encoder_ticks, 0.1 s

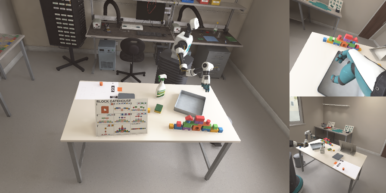R joints 54 43 84 9 -102 61, 551 -586 205, 26 7 -96, 26 -97 0, 51, tips 15 14 124, 24 80 125, 6 80 125, -10 40 66, -21 39 60. Torso joints 226. Base. Camera 714 -2201 1256, -35 69 -63, 85 52 10
2668,2535,3007,2147,889,2737,51,15,14,124,24,80,125,6,80,125,-10,40,66,-21,39,60,226,0,0,2048

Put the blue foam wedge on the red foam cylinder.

2669,2535,3000,2146,894,2735,51,15,14,124,24,80,125,6,81,125,-10,40,65,-22,39,59,226,-33,42,2072
